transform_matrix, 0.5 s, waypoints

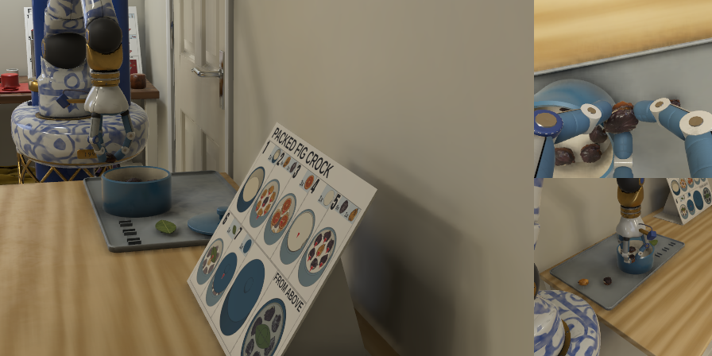R 458 56 905, 0 0 -100, -76 65 0, 24, tips 0 -20 146, 17 10 146, -18 10 147. Base. Camera 2337 -142 1341, -93 27 -25, 28 96 1
matrix: -0.650 -0.760 0.003 0.458 -0.760 0.650 0.000 0.056 -0.002 -0.003 -1.000 0.905; gripper: 0.024; thumb: 0.000 -0.020 0.146; index: 0.017 0.010 0.146; middle: -0.018 0.010 0.147
base: 0.000 0.000 0.000

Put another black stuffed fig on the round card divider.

matrix: -0.525 -0.851 -0.004 0.543 -0.851 0.525 -0.004 0.102 0.006 0.001 -1.000 0.898; gripper: 0.009; thumb: 0.000 -0.016 0.145; index: 0.012 0.008 0.144; middle: -0.013 0.007 0.145
